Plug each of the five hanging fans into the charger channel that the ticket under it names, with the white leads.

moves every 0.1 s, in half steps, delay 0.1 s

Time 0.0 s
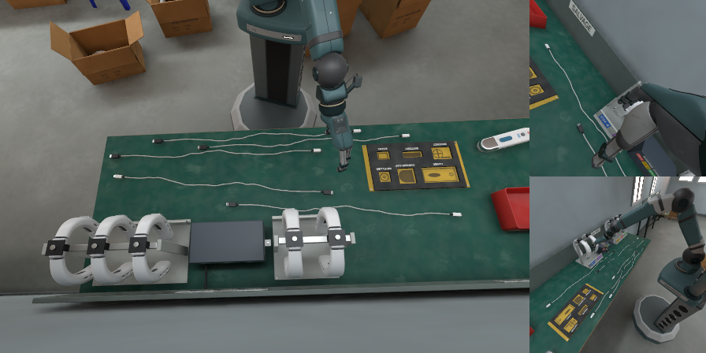C570 R545680336500600500529500404096t515488623i521606624m504606625e511585437

hold
Rm500498500
Ri498500500m500481499
Ri496500500m500456485
Ri495500500m501445462
Rm502459456
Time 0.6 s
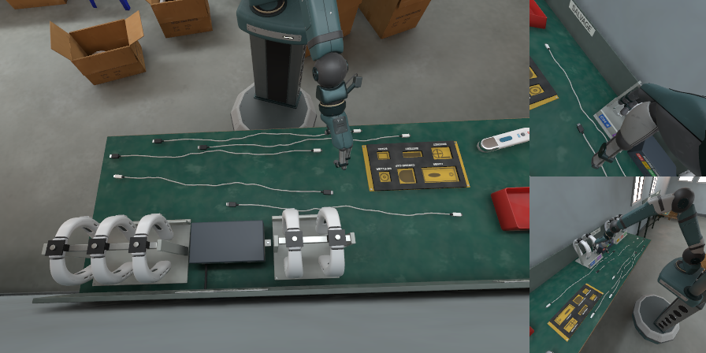C570 R545680336500600500529500404086t515488623i518605624m504573618e511585437

Ri498500500
hold
Rm501498493
Rm500500495
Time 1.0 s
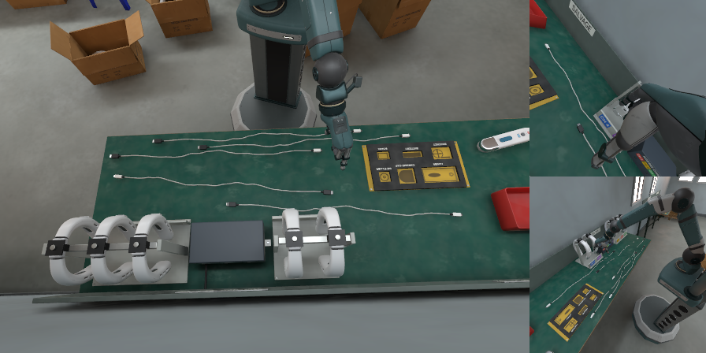C570 R545680336500600500529500404072t515488623i516605624m506543579e511585437

hold
R500502500e501494496
Re502488493
Re503482489
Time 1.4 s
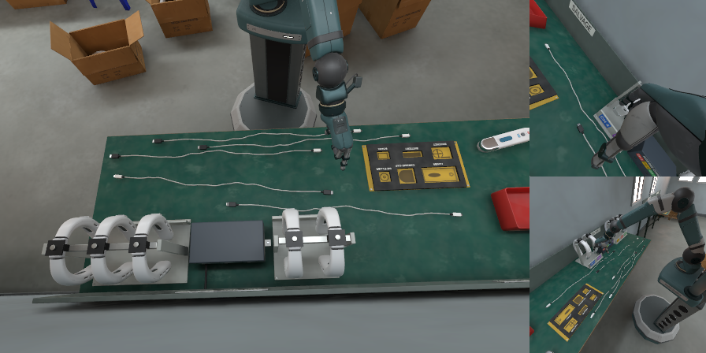C570 R545680336500600500529500404072t515488623i516605624m506544575e511585437

Re504478486
Re503476484
Re505474484
Re505474484
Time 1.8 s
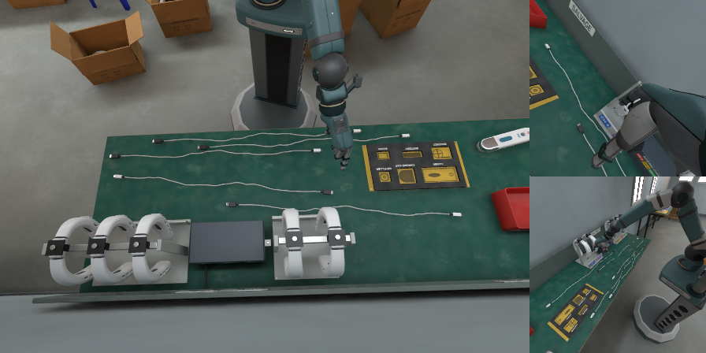C570 R545680336500600500529500404072t515488623i516605624m506544575e512581434

Re505474484
Re503478484
Re504480486
R500498500e503484489
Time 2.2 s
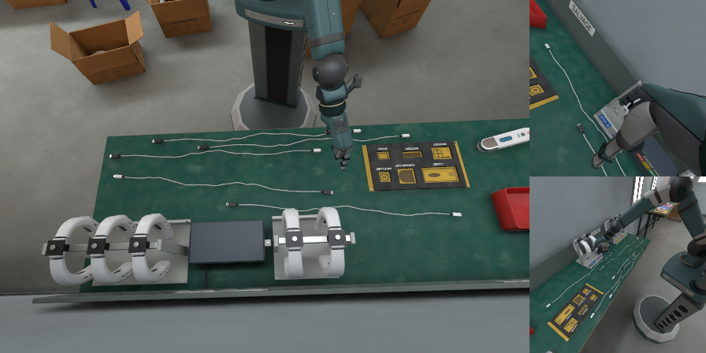C570 R545680336500600500529500404072t515488623i516605624m506544575e513574430

Re502488493
hold
hold
hold
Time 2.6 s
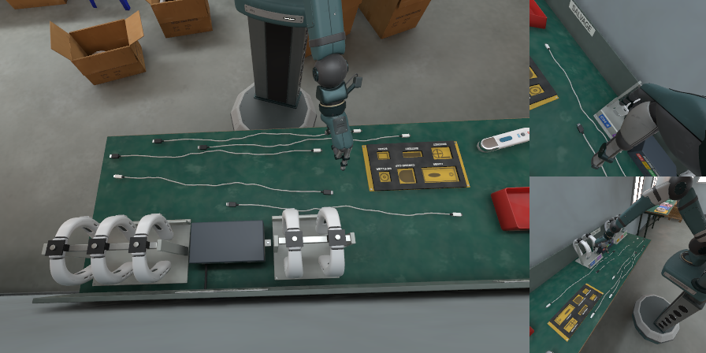C570 R545680336500600500529500404072t515488623i516605624m506544575e513573429

R515514529495486506500t500511501i499489501
R532530557488472510500
R538536570485466513500t500514501i500486501
R540538567485466513500t500512500i500487500
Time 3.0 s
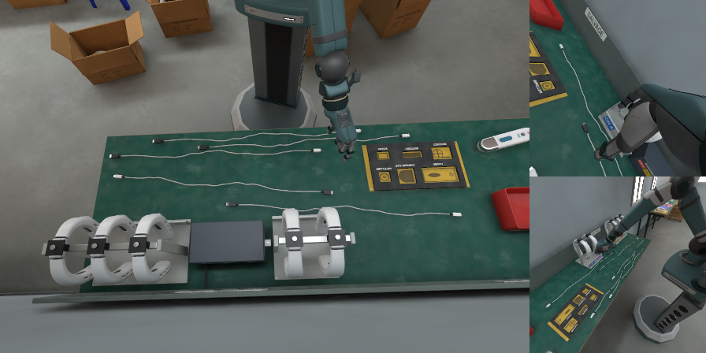C570 R550685345494600492544496410054t515499624i515593625m506544575e516571432

R539538565487468512500t500513500i500487500
R540538567487468512500t500513500i500488500
R540538569485466513500t500512500i500488500
R540538567485466513500t500510500i500489500
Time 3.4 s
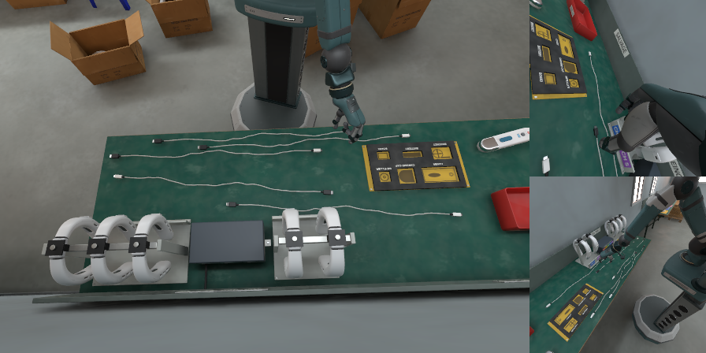C570 R558693358488597480565492425031t515515625i515577625m506544575e521571434

R539538565485468511500t500509500i500495500
R537538566485468511500t500498500
R537536566485468511500t501510498i502486497m500500498
R537536566485468511500t500503500i500498500m501500500
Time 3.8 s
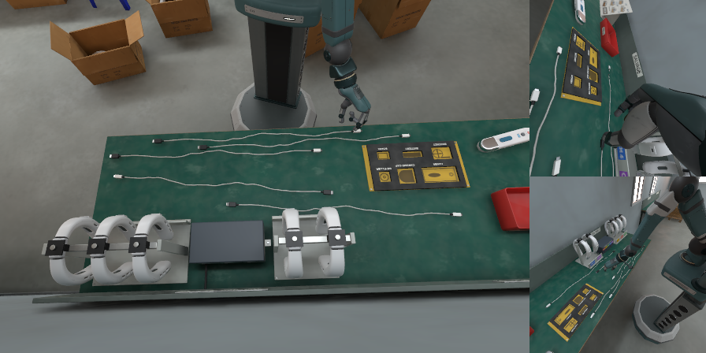C570 R565701371486593465582491443021t515521624i516570625m506543574e527573435

R537538566482468510500t501514497i501488497m500500499
R537538566482466510500t500498500i499504501m500500501
R537536566482468510500t499497501i499504501
R535536565482468510500
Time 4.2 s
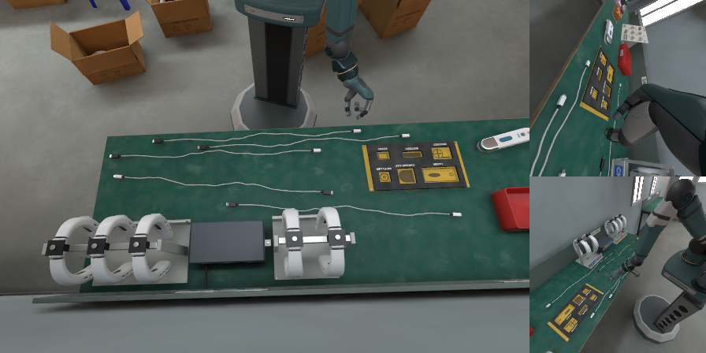C570 R573708384489586450594492466014t515526624i516567625m506543574e536578435

R535536565482468510500
R535538565482468510500
R534538563481468508500i500501500
R535538565481468508500
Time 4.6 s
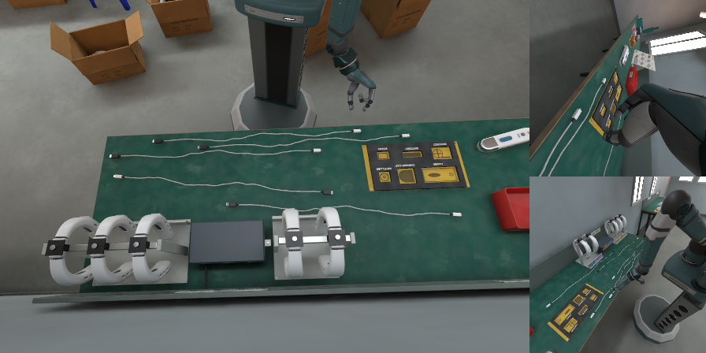C570 R579715395496579439599495487018t515523625i515569625m506543574e544584435

R533536565481468506500
R531534559481470506500
R520522538489480504500
hold
